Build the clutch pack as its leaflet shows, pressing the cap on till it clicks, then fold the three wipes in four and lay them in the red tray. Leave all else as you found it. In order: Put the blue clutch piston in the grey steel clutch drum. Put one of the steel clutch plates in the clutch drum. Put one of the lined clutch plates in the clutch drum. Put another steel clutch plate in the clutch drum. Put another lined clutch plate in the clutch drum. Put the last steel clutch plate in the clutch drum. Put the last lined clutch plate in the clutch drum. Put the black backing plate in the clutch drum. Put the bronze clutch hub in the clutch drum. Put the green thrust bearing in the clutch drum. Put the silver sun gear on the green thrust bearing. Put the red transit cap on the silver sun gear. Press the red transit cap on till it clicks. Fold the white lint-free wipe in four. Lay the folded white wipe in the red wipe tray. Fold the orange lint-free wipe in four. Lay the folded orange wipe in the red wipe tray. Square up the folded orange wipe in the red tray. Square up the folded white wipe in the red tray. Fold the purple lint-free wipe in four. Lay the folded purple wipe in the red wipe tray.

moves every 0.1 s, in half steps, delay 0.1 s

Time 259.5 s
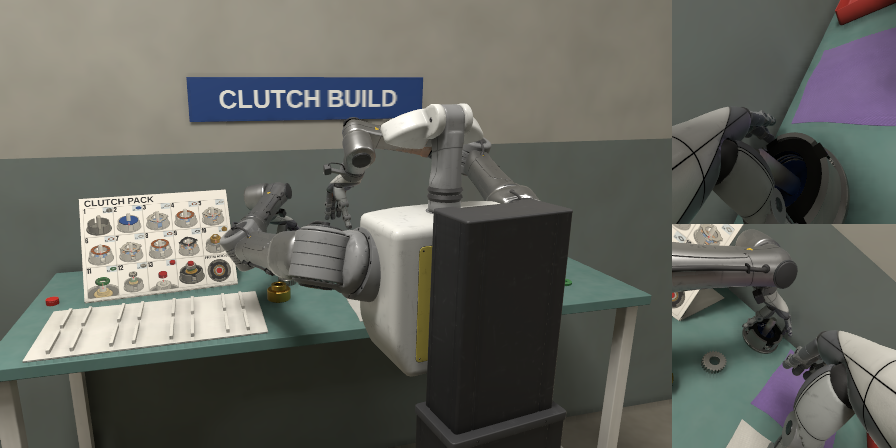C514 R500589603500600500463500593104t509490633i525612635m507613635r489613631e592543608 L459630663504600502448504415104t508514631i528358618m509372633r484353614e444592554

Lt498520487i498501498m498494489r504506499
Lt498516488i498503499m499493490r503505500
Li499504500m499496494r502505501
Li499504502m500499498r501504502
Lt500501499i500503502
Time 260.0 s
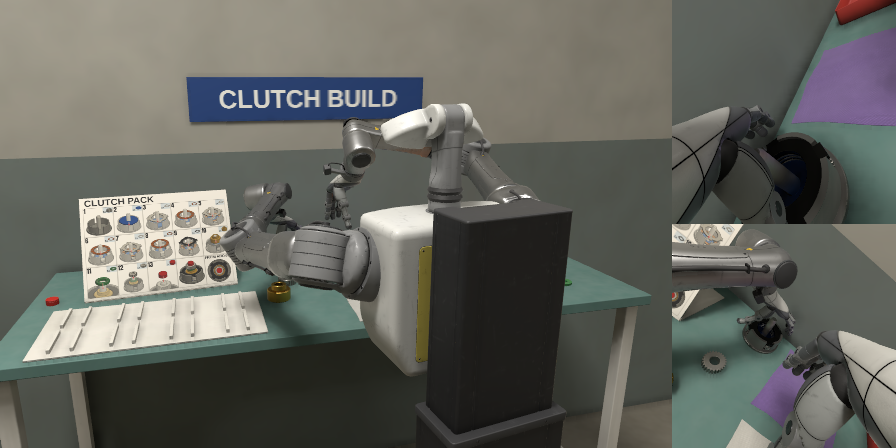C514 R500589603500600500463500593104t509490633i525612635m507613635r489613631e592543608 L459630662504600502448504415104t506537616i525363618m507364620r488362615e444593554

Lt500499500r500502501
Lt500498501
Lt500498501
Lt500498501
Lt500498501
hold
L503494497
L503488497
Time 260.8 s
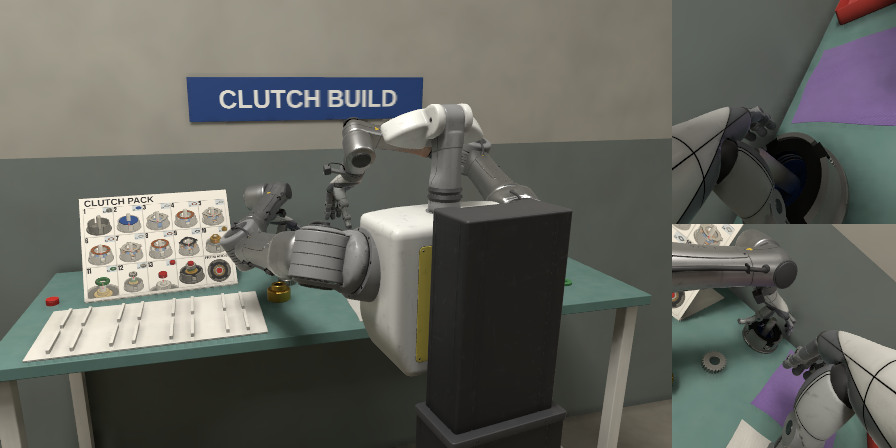C514 R500589603500600500463500593104t509490633i525612635m507613635r489613631e592543608 L459630662504600502448504415104t506533619i525365619m507365620r488364616e444593554

L502474496
L502460496e503470509
L502442496
L500426497
L502426479
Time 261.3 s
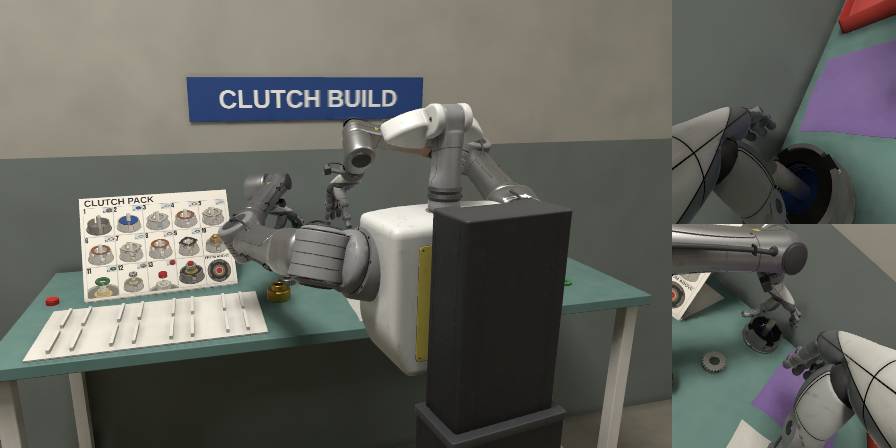C514 R500589603500600500463500593104t509490633i525612635m507613635r489613631e592543608 L459620662504600503448504415104t506532619i525365619m507365620r488364616e443588555

L503442448499498501500
L500464442
L499484467
L502496490
hold
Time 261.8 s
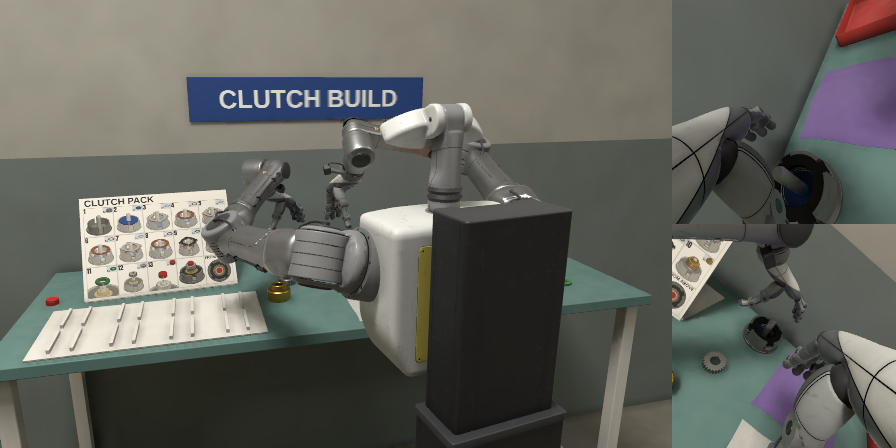C514 R500589603500600500463500593104t509490633i525612635m507613635r489613631e592543608 L459610654503600502449504414104t506532619i525365619m507365620r488364616e435586549

hold
hold
L501498455t500499502i500502502m500502502r500502502
L501500414499498501500t500496506i500506505m500505505r500506505
L498502394t501491507i500509507m500509507r500509507
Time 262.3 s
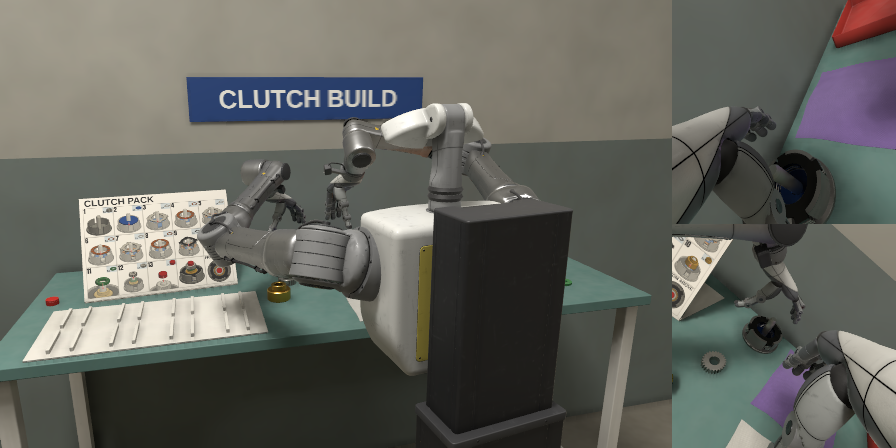C514 R500589603500600500463500593104t509490633i525612635m507613635r489613631e592543608 L459610648503600502449503414104t506532620i525366620m507366621r488366617e432587547

L500502395499498501500t501489506i500511508m500511508r500510508e438526426
L501504397t501489504i500511507m500511507r500511507
L502504398496498501500i500511507m500511507r500511507
L502502398m500505503r500506503
L502502398497498500500t500497501i500505503m500505503r500505503
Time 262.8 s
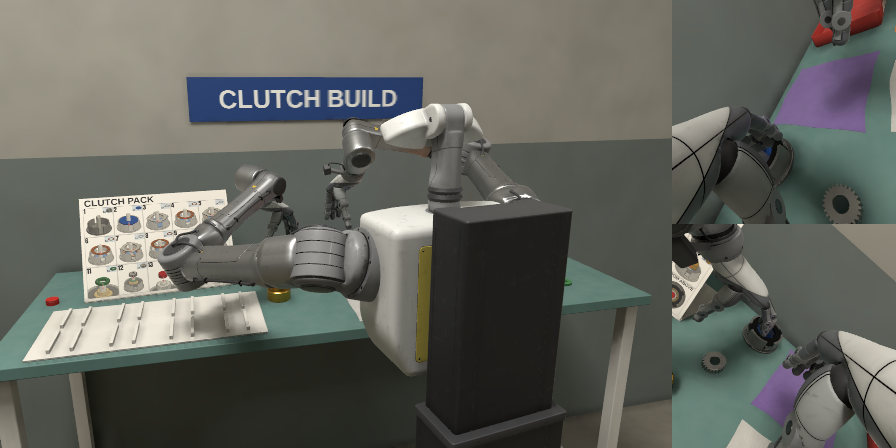C514 R500589603500600500463500593104t509490633i525612635m507613635r489613631e592543608 L459611619501600502451502413104t508517629i525383633m507383633r489383629e413595523

L501504397497498500500t501494503i500504502m500504502r500504502
L501508400494498500500t500496502
L502520407t500496502
L503530419t500497501i500503501m500502500
L503536439497500500500t500486503i500509503m500505501
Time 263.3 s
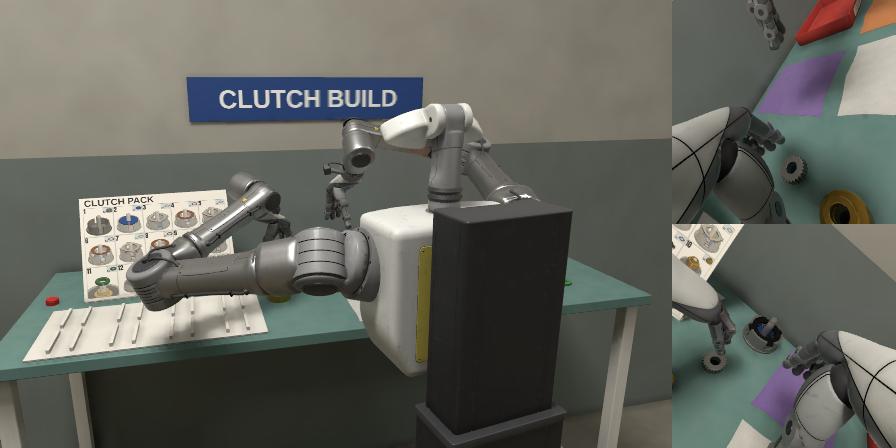C514 R500589603500600500463500593104t509490633i525612635m507613635r489613631e592543608 L458615594500600501453501412104t509511632i525388635m507387635r489387631e404598502

L504534458t500500501i500499500m499500500
L503526475t500503500i500497499m500499500
L505516485t499506499
L503506492
hold
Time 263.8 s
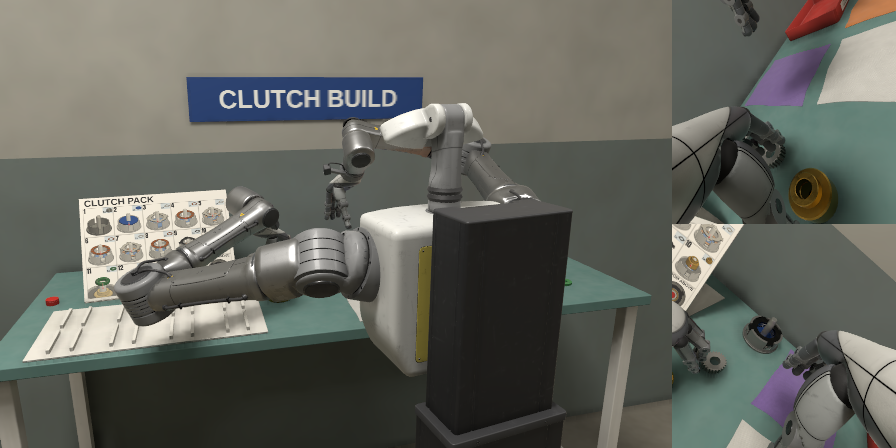C514 R500589603500600500463500593104t509490633i525612635m507613635r489613631e592543608 L458621588500600500453500412104t509510633i525388635m507388635r489387631e403601496

hold
hold
hold
hold
L504500502
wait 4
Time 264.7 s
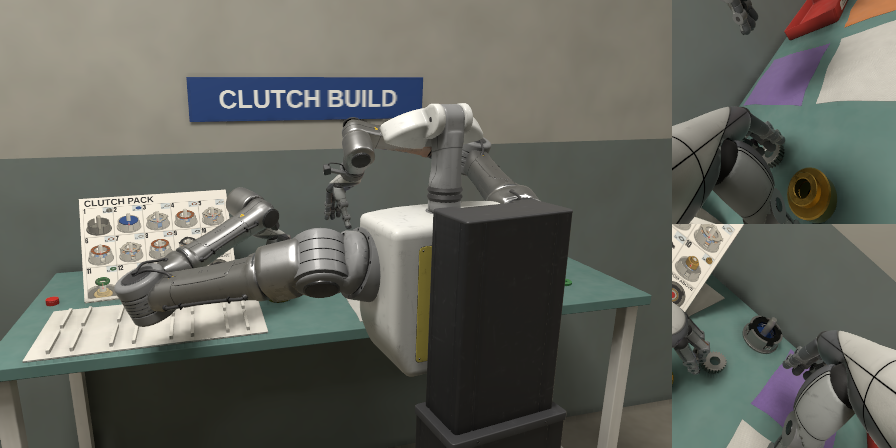C514 R500589603500600500463500593104t509490633i525612635m507613635r489613631e592543608 L459621588500600500453500412104t509510633i525388635m507388635r489387631e403601496

Lr500502501
Lr499523501
Lr499557484
Li501500500r500564456
Lr501542442
Lr502513458
Lr501499485
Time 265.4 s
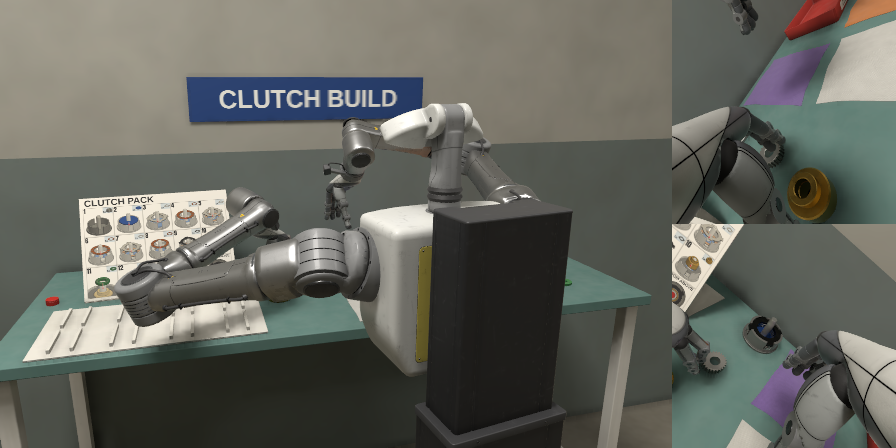C514 R500589603500600500463500593104t509490633i525612635m507613635r489613631e592543608 L459621588500600500453500412104t509510633i526388635m507388635r488457581e403601496

Lr501500495
Lt501496501i500503501m500502500
Lt501493501i500507501m500505500
Lt502490500i500510500m500509500
L503500500t502490500i500510500m500510500
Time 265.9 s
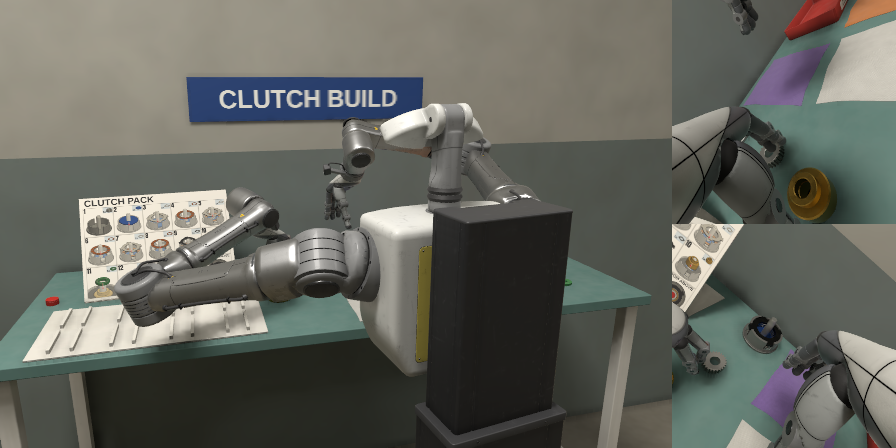C514 R500589603500600500463500593104t509490633i525612635m507613635r489613631e592543608 L459621588500600500453500412096t510505634i526393636m507391635r490457571e403601496

Lt502490500i500509499m500511500
Lt502490500i500510500m500511500
Lt502490500i500510500m500511500
Lt502489500i500511500m500511500
Lt501496500i500505500m500505500
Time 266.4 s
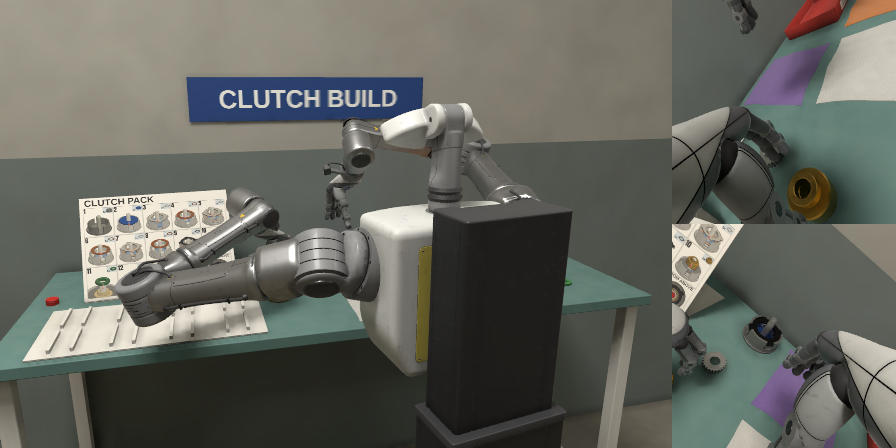C514 R500589603500600500463500593104t509490633i525612635m507613635r489613631e592543608 L459621588500600500453500412063t512489634i526409636m506409635r490457571e403602496

Lt500497500i500505500m500505500
Lt500502500i500501500m501500500
Lt500490499i499506499m500505499r500499499
Lt500499500i500501500m500501500r500499500
Lt500498500i500501500m500501500
Li500499500m500500501r500500501
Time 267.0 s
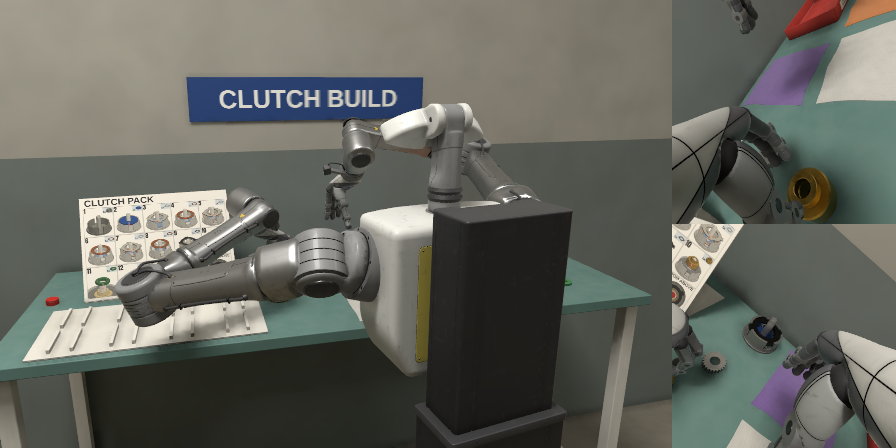C514 R500589603500600500463500593104t509490633i525612635m507613635r489613631e592543608 L459621588500600500453500412047t514480634i525418635m507416635r490456570e403602496

hold
L501502499
L503504500
L504506499
L504508499
L503508500
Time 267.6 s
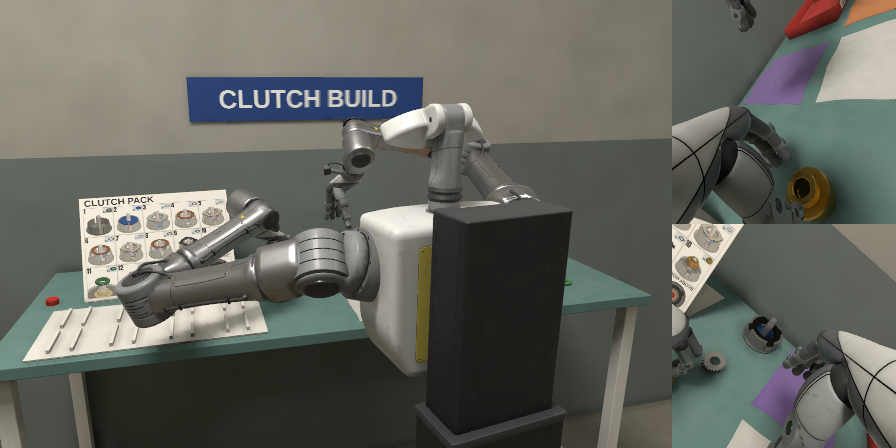C514 R500589603500600500463500593104t509490633i525612635m507613635r489613631e592543608 L459622588500600500453500412049t513482634i525417635m507416636r490456571e403602496

L503506500
L501506499
L501506499
L501504499
L504502499
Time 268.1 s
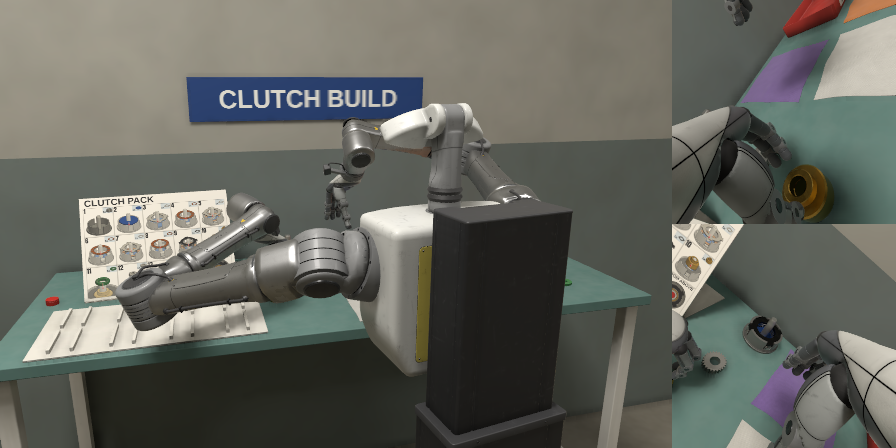C514 R500589603500600500463500593104t509490633i525612635m507613635r489613631e592543608 L459625588500600500453500412049t513482634i525417635m507416636r490456571e403604495

hold
hold
L501498499
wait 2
L501500499
L503502497
L504506499501500501500
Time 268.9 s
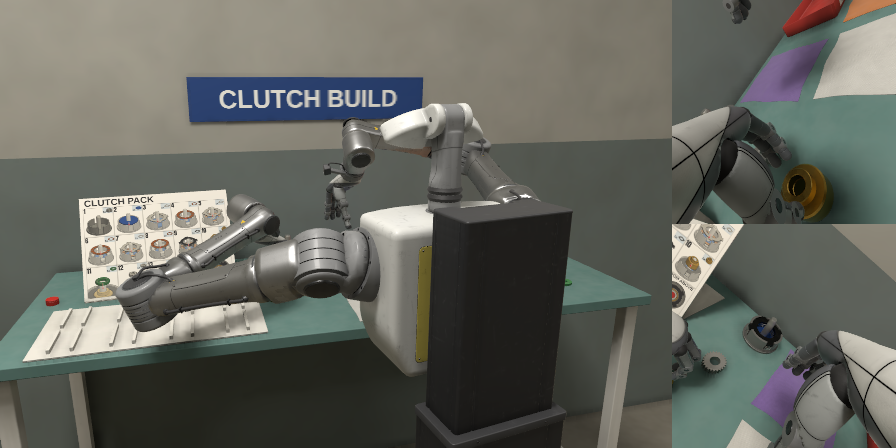C514 R500589603500600500463500593104t509490633i525612635m507613635r489613631e592543608 L459626588500600500453500412049t513482634i525417635m507416636r490456571e403604495

L504508499
L503512497503500500500
L503514497504500502500
L503514497
L503512497503500500500
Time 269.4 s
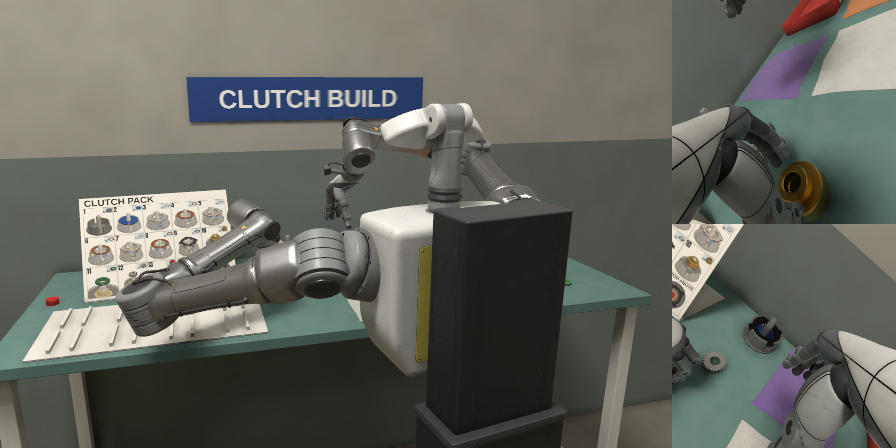C514 R500589603500600500463500593104t509490633i525612635m507613635r489613631e592543608 L459629588500600502453501412049t513482634i525417635m507416636r490456571e404606494

L504506499
L504502499
hold
hold
hold
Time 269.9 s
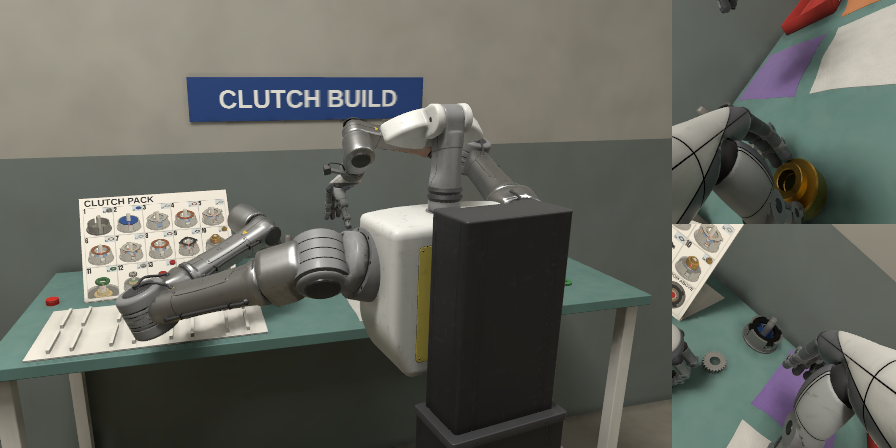C514 R500589603500600500463500593104t509490633i525612635m507613635r489613631e592543608 L459631588500600503453503412049t513482634i525417635m507416636r490456571e404608493

Lt501497500i500502500m500504499
Lt501495500i500506500m500506499
Li500509500
Lt500501500i500504500m500504500
Lt500501500i500504500m500504500
Lt499500500i500499500m500501500
Lt501483497i500507499m500506498r500500498
Lt503466491i499515496m500513495r500500497
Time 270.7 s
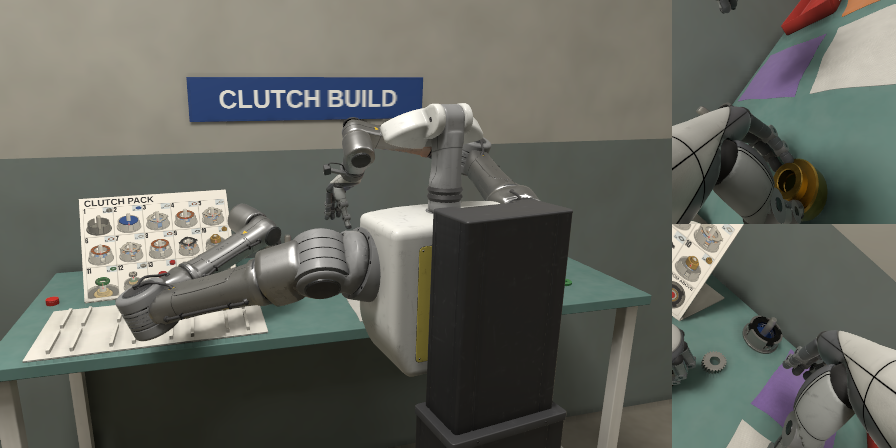C514 R500589603500600500463500593104t509490633i525612635m507613635r489613631e592543608 L459631588500600503453502412040t514480634i525424635m507424635r490456571e404608493

Lt503466490
Lt503469491i498516496m499515495r500500497
Lt503469491i497517496m499516495r500500497
Lt503468489i497518495r500500497
Lt503466489m500516494r500500497
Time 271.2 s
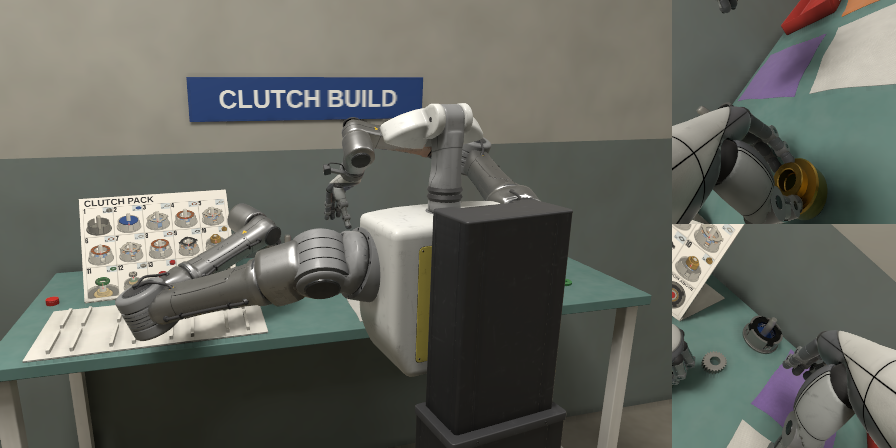C514 R500589603500600500463500593104t509490633i525612635m507613635r489613631e592543608 L459631588500600503453502412034t514476634i526426635m506425635r490456566e404608493

Lt503465488r500500497
Lt503467489i498517495m500515494r500499497
Lt502471491i498515496m499513495
Lt502474493i498513496m499512496r499499498
Lt501477494i498512497m500511497r499499498
Lt501478495i499511497m500510497
